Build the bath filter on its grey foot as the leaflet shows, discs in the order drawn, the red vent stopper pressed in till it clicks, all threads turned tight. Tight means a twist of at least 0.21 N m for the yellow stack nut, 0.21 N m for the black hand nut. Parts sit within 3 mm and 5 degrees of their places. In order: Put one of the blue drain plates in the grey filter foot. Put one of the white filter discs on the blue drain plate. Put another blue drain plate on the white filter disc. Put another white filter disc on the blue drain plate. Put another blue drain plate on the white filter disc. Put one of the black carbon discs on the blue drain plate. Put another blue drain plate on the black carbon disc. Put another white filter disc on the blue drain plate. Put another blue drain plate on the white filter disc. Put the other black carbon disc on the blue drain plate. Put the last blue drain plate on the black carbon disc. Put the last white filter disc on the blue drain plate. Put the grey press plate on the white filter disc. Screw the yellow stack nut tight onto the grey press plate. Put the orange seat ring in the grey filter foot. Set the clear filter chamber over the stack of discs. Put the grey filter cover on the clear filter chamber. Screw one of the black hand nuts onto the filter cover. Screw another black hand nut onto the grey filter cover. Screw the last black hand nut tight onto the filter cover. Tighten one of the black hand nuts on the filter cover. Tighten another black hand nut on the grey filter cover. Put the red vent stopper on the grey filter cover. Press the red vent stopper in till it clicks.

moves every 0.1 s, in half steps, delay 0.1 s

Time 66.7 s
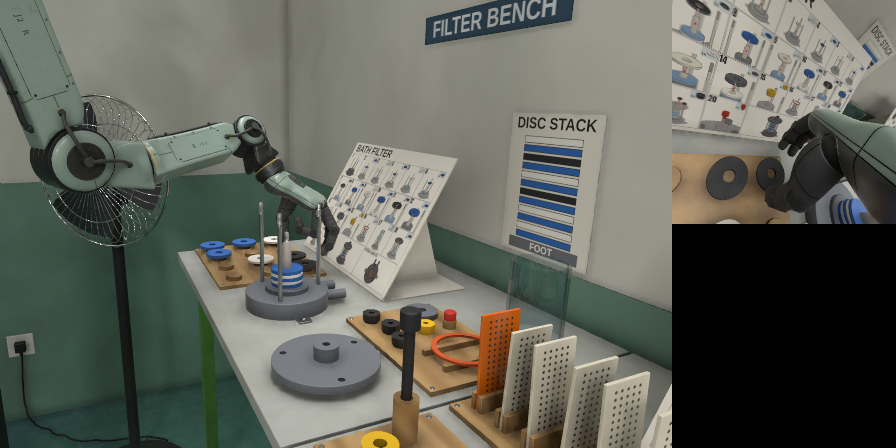C513 R485570515500600499599500486062t519515649i531597650m508597650r487549579e397518451

hold
R500518500502500499500
R500534500503500501500
R502538499
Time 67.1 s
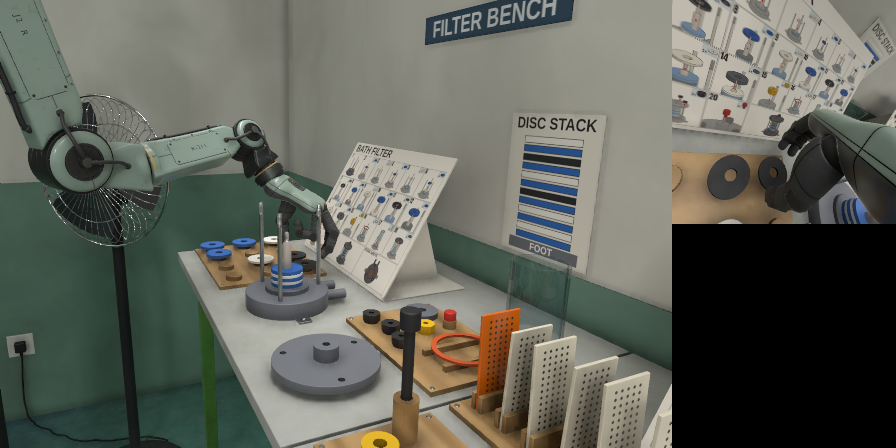C513 R485574515500600500599500486062t519515649i531597650m508597650r487549579e397518450

R502530499t500502500i500498500m501498500
R500518500t500506500i500495500m501495500
R498508501t500509500i500491500m500492500
R498502501t500505500i500495500m500495500
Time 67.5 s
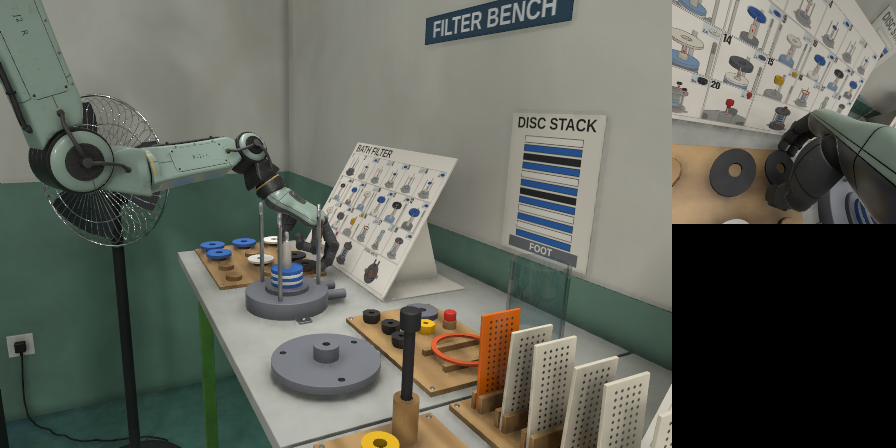C513 R485579515500600501599500486053t519520649i531592650m508592650r487549579e397518450

R500502500t500499500i500495500m499500500
R500500500t500501500i500499500m500499500
R500494500t501507499i499497500m500496499r500500498
R499468498t501513498i499496499m500494498r500500496
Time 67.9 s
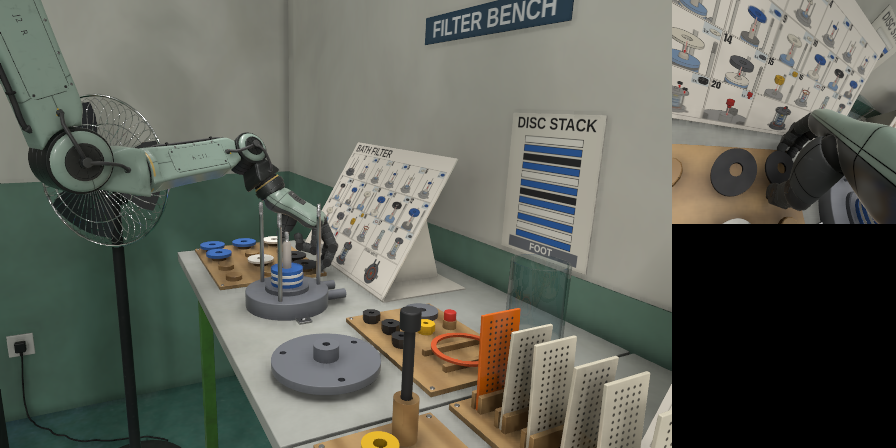C513 R485578515500600501599500486051t519520649i531589650m508591650r487549579e397518450

R500438494t501514498i499495499m500494498
R497416477t501514498i500493499m500493499r500500496
R496408460m500493499r500500497
R494412444r500500497
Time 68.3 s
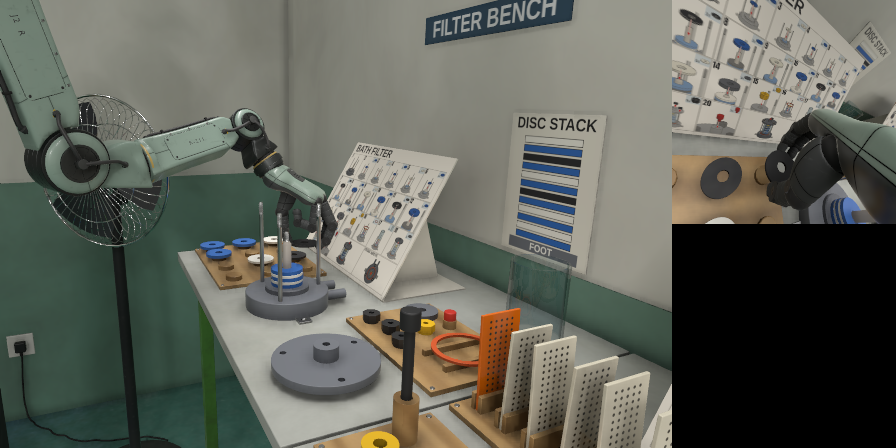C513 R484561510500600501599500486048t520522648i531589650m508590650r487549574e395519448

R493416431r500501497
R492422425
R493426421r500501497
R491430417
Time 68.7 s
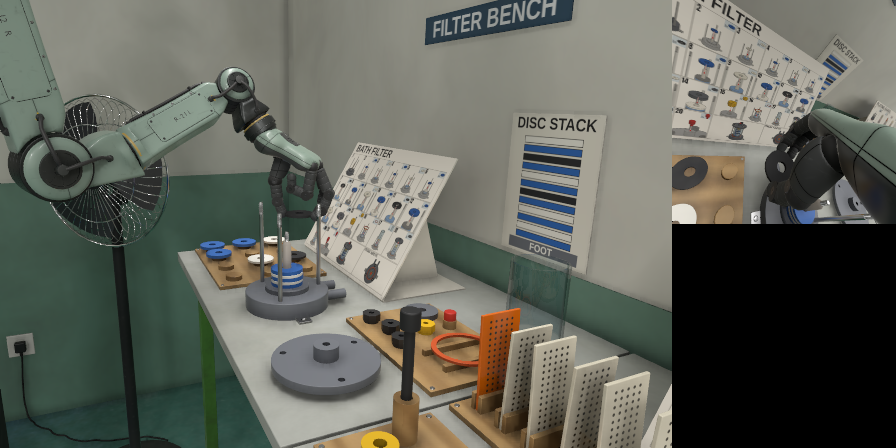C513 R482543494500600502599500487048t520522649i531589650m508590650r487550571e392520441

R490434415r500501497
R491438412
R492452414
R493506436r500501499
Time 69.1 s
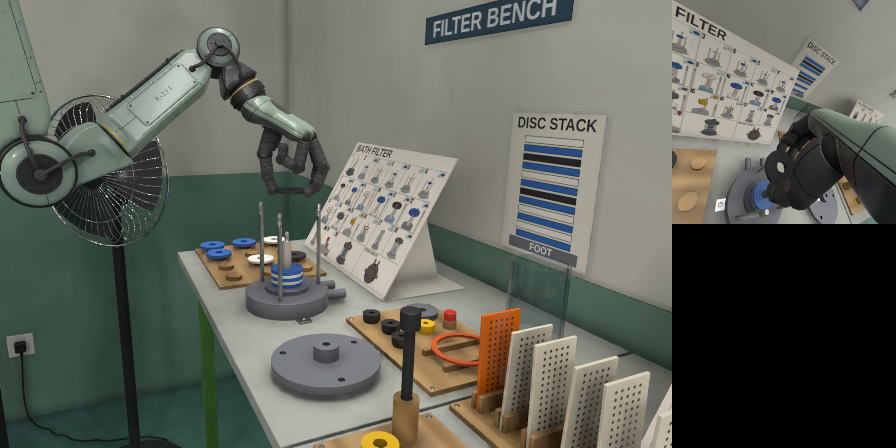C513 R480530476500600502599500487048t520522649i531589650m508590650r487551568e389521437

R496560465
R498576486
R500566496
R499540498
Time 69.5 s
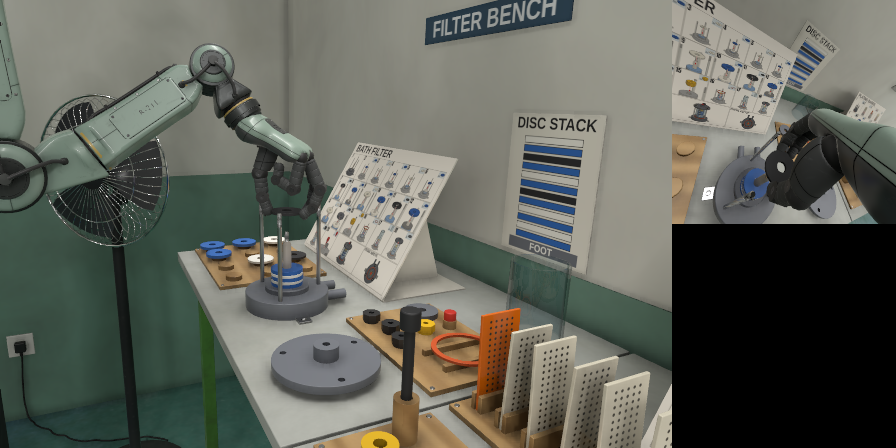C513 R479544471500600501599501487048t520522649i531589650m508590650r487551567e381522431

hold
R500500500
hold
R500504500
R500522500
